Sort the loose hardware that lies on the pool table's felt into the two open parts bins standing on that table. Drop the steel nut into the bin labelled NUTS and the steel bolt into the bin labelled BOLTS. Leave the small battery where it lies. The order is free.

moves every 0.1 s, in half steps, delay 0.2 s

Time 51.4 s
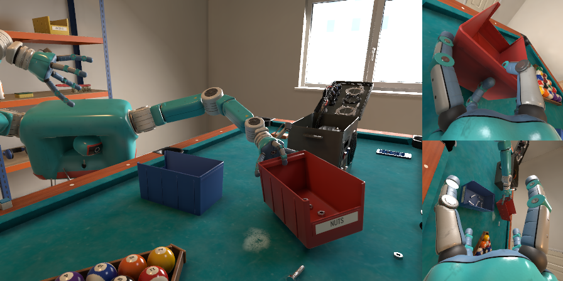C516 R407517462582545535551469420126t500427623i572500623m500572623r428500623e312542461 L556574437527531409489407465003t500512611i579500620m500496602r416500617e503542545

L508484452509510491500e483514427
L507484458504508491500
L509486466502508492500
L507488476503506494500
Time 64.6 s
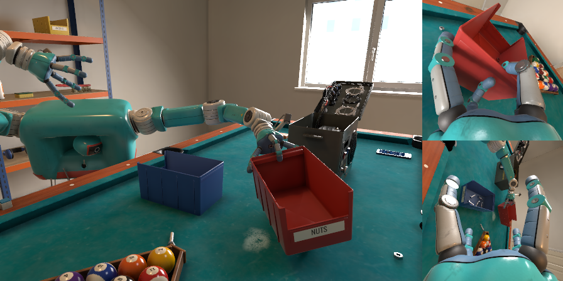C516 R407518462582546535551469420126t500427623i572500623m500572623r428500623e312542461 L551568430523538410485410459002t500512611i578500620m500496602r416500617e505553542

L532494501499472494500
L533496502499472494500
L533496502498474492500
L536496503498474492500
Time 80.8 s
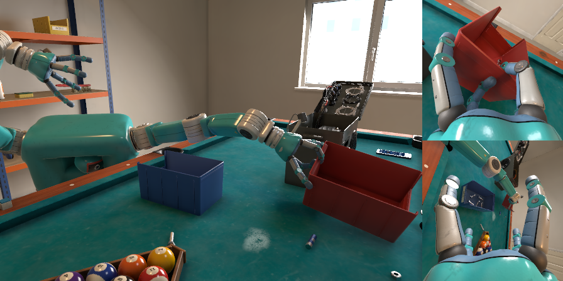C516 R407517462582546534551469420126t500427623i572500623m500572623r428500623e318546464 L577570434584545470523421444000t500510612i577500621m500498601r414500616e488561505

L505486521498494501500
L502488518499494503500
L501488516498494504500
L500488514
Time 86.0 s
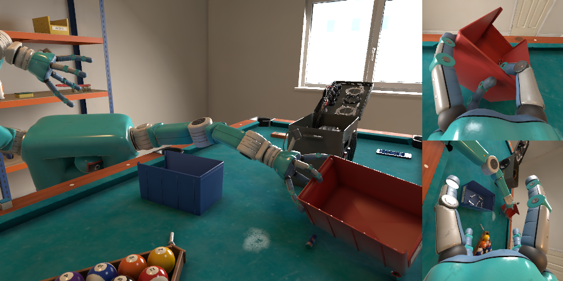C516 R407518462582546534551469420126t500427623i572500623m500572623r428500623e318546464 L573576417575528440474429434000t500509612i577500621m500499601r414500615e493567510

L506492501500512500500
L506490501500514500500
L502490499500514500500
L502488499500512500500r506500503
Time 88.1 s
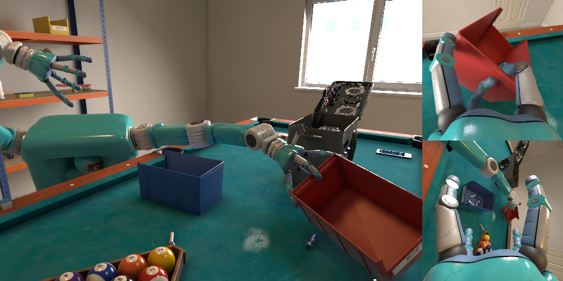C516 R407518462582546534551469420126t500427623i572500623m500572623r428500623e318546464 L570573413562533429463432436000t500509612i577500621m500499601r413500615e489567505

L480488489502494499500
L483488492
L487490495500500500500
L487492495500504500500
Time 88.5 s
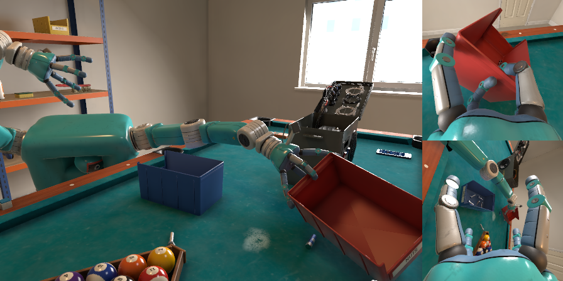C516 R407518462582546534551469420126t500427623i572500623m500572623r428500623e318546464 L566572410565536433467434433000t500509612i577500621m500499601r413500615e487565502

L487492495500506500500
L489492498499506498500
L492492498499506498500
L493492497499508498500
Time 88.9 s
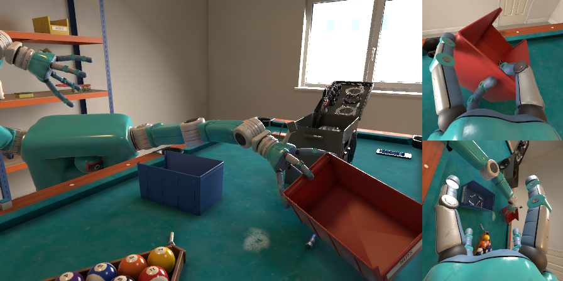C516 R407518462582546534551469420126t500427623i572500623m500572623r428500623e318546464 L563571409563537432466434433000t500509612i577500621m500499601r413500615e487564503

L492492498500510500500
L492492498500510500500
L493492500497510499500
L492492498499510498500
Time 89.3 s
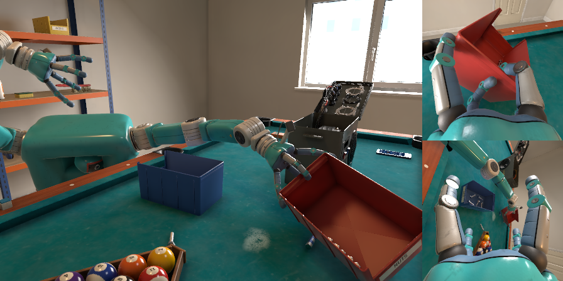C516 R407518462582546534551469420126t500427623i572500623m500572623r428500623e318546464 L561571408559538429462435434000t500509612i577500621m500499601r413500615e488564503

L492492498500510500500
L489490498500510500500
L490492500499510498500
L493492500499510498500
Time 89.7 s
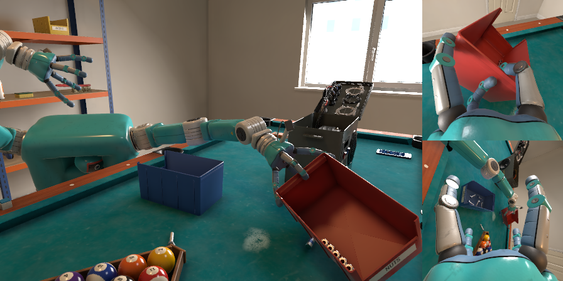C516 R407518462582546534551469420126t500427623i572500623m500572623r428500623e318546464 L559570407554538425458435437000t500509612i577500621m500499601r413500615e488564504

L494494502497510499500
L494496502497512499500
L498496504497512499500
L498496504497512499500
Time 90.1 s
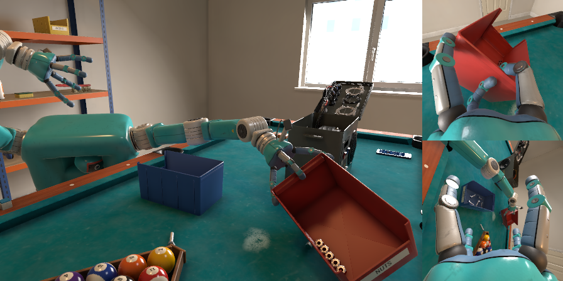C516 R407518462582546534551469420126t500427623i572500623m500572623r428500623e318546464 L558570407547538421453435441000t500509612i577500621m500499601r413500615e490565505

L495496503497514499500
L496498505496514498500
L493498504494512499500
L493498504496510501500
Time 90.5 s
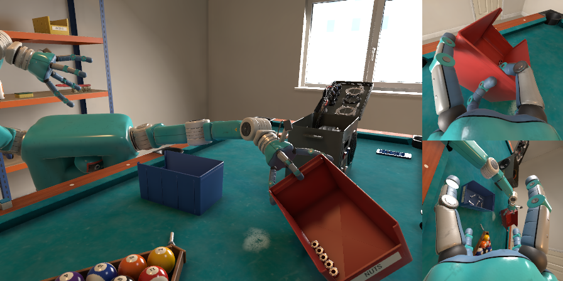C516 R407518462582546534551469420126t500427623i572500623m500572623r428500623e318546464 L557571407541538417448435445000t500509612i577500621m500499601r413500615e490566506

L495496503497510499500
L496496505497508499500
L496496505497506499500
L498496504497506499500
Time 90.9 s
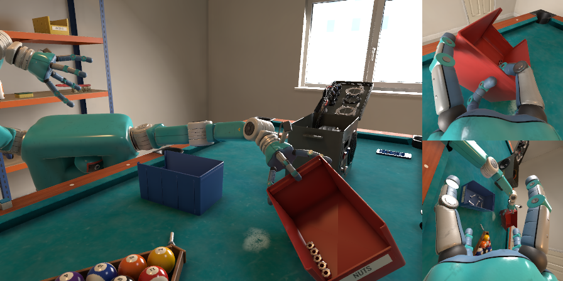C516 R407518462582546534551469420126t500427623i572500623m500572623r428500623e318546464 L556571407534536413444434450000t500509612i577500621m500499601r413500615e492568508

L497494502497504499500
hold
L499494503
hold
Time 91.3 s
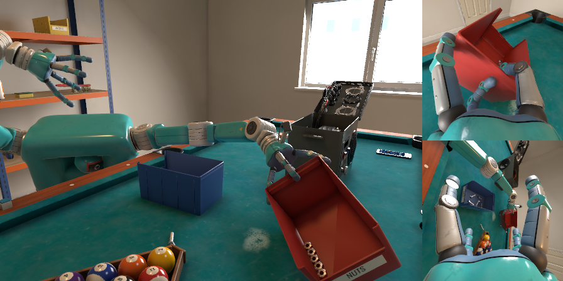C516 R407518462582546534551469420126t500427623i572500623m500572623r428500623e318546464 L555572408532536412443434452000t500509612i577500621m500499601r413500615e492568508

hold
L499496503497502499500
L501496504496506501500
L499496506496508501500
L495496503496510501500
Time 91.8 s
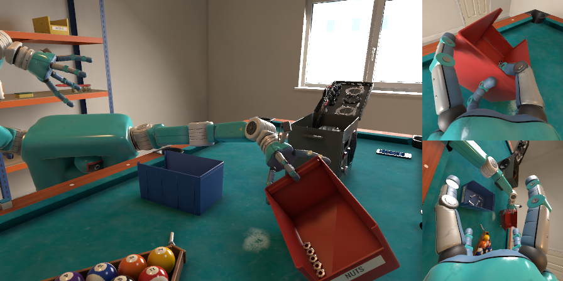C516 R407518462582546534551469420126t500427623i572500623m500572623r428500623e318546464 L555572408531535412442433453000t500509612i577500621m500499601r413500615e492568508

L493494504497510499500
L491496504497512499500
L489496505494512499500
L487498506496512501500
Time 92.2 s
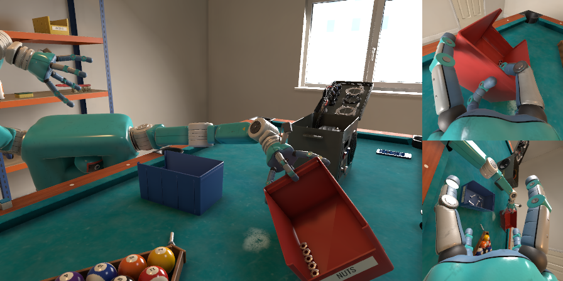C516 R407518462582546534551469420126t500427623i572500623m500572623r428500623e318546464 L554572408524535409440432458000t500509612i577500621m500499601r413500615e492569507

L490496507497512499500
L486494505497512499500
L485494503497510499500
L487494506497510499500
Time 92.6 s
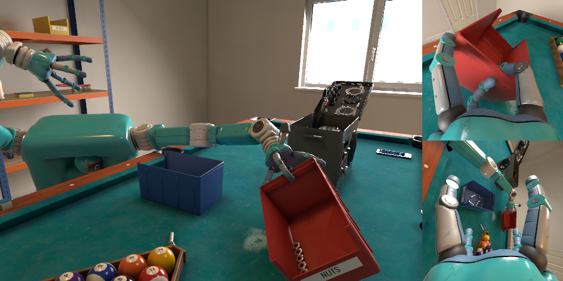C516 R407517462582546534551469420126t500427623i572500623m500572623r428500623e318546464 L552573409516533407436432464000t500509612i577500621m500499601r413500615e493570508

L487494506497510499500
L485494506497510499500
L485494506498510501500
L487494506498510501500
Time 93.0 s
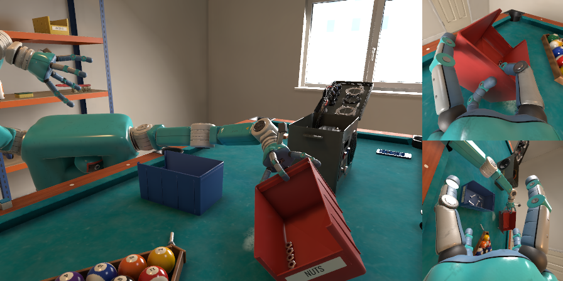C516 R407518462582546534551469420126t500427623i572500623m500572623r428500623e318546464 L549573409510533406434432469000t500509612i577500621m500499601r413500615e494571510

L486494505497510499500
L487496506497510499500
L490494507497508499500
L492494506498506501500
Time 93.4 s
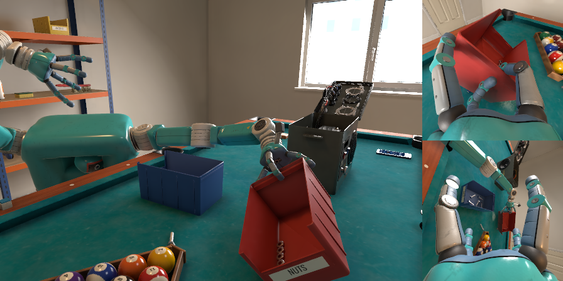C516 R407518462582546534551469420126t500427623i572500623m500572623r428500623e318546464 L546573410503533406432432474000t500509612i576500621m500499601r413500615e495571510

L491494504498504501500
L492494503497504499500
L496494505
hold
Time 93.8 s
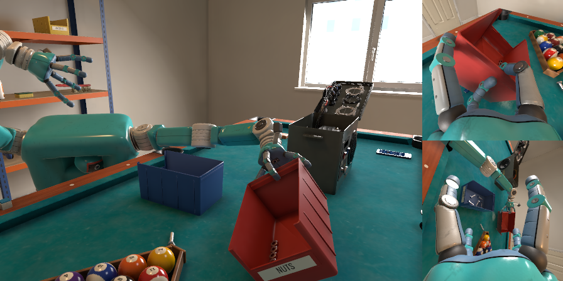C516 R407518462582546534551469420126t500427623i572500623m500572623r428500623e318546464 L544573410499533406431432477000t500509612i577500621m500499601r413500615e495571511

L499494503498500501500
hold
hold
L495486506498494501500
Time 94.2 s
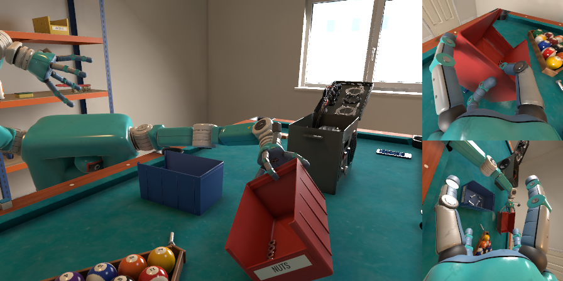C516 R407518462582546534551469420126t500427623i572500623m500572623r428500623e318546464 L544573411499533406431432477000t500509612i576500621m500499601r413500615e495571512

L485478510499488506500
L480474513497484507500
L477476513497484507500
L481480511497486507500
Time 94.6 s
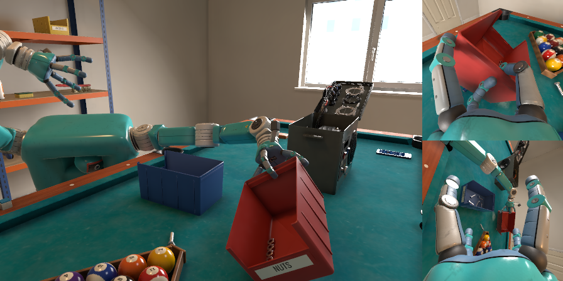C516 R407518462582546534551469420126t500427623i572500623m500572623r428500623e318546464 L542571412503534406434430473000t500509612i576500621m500499601r412500615e500570520

L485480510497488507500
L490484507e502482518
L496490505497498499500e502490506
hold
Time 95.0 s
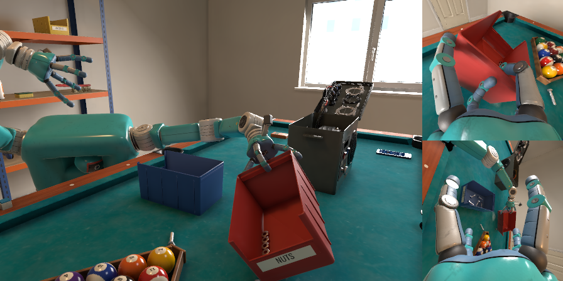C516 R407518462582546534551469420126t500427623i572500623m500572623r428500623e318546464 L538567413511534407440427466000t500509612i576500621m500499601r412500615e502567526

hold
Re498500497 L499492503e500498500
R499498503
Re494500495 L498498501e500496500
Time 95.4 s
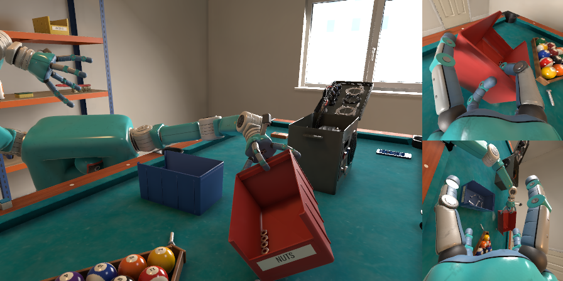C516 R407517462582546534551469420126t500427623i572500623m500572623r428500623e318546464 L539567414511534407440428466000t500509612i576500621m500499601r412500615e502566526

R499502498e493500493 Le499494503
Re491498494 L498496501e499488503
Re490498492 Le501484504
Re488494493 Le499480506
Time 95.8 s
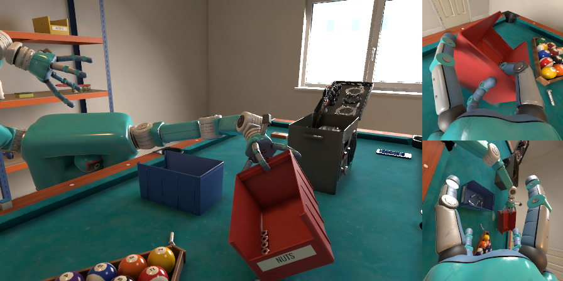C516 R407518462582546535551469420126t500427623i572500623m500572623r428500623e317546463 L539567413511534407440428466000t500509612i576500621m500499601r412500615e502565527

R499498503e487492495 Le501480504
Re487494495 Le499480503
Re488492496 Le499478503
R499500503e491494497 Le501482502
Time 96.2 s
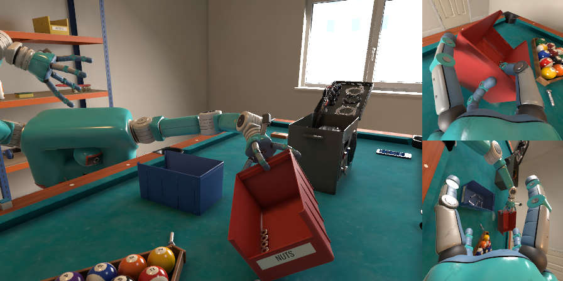C516 R407518462582546535551469420126t500427623i572500623m500572623r428500623e314544462 L539568413511534407440428466000t500509612i576500621m500499601r412500615e502560528

Re491494497 Le499486503
Re491492497 Le498486501
Re489488498 L498492504e498482501
R498496504e487488499 Le498478501
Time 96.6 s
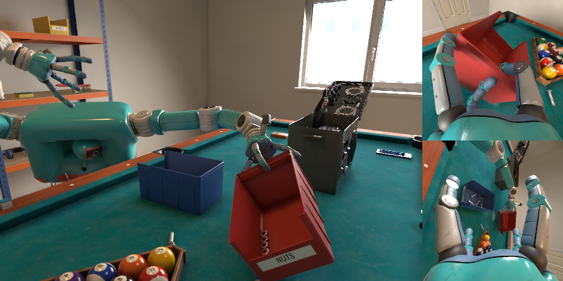C516 R407518462582545535551469420126t500427623i572500623m500572623r428500623e312542461 L539568413511534407440428466000t500509612i576500621m500499601r412500615e501556528

Re488488501 Le497480499
hold
Re496494501 L498494501e498490501
R499496503 L498494501e501496497
